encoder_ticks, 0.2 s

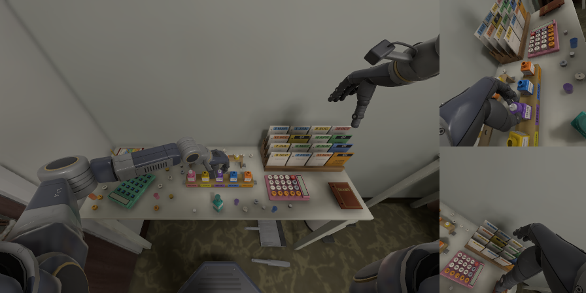R joints 68 92 -50 96 80 -96 24, 484 -343 434, 0 0 -100, 100 0 0, 96, tips 15 -12 123, 21 106 124, 4 106 125, -13 107 122, -28 104 102. L joints 30 69 -99 87 64 -44 8, 499 0 98, 0 1 -100, -57 82 1, 19, tips 15 -29 124, 24 -62 126, 6 -64 125, -10 -40 61, -21 -40 55. Torso joints 635. Base. Head 0 48. Camera 113 -1 694, 67 0 -74, 0 -100 0
2824,3098,1479,3137,2953,953,2318,96,15,-12,123,21,106,124,4,106,125,-13,107,122,-28,104,102,2390,2833,917,3039,2775,1549,2139,19,15,-29,124,24,-62,126,6,-64,125,-10,-40,61,-21,-40,55,635,0,0,2048,2048,2594

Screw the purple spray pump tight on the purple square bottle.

2824,3098,1480,3137,2954,953,2318,96,15,-12,123,21,106,124,4,106,125,-13,107,122,-28,104,102,2378,2839,942,2959,3019,1536,1769,4,16,-34,123,23,-57,124,6,-61,124,-10,-40,61,-21,-41,55,635,0,0,2048,2047,2594
